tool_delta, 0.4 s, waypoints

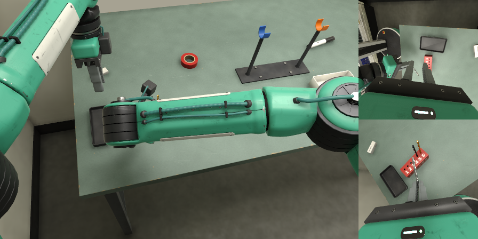R -68 612 369, 4 87 49, 97 9 -24, 5. L -156 497 422, 9 96 -25, -13 26 96, 24. Camera 715, 5 83 55, 100 -6 0

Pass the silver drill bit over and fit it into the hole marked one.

R515493491504533489496 L473498492
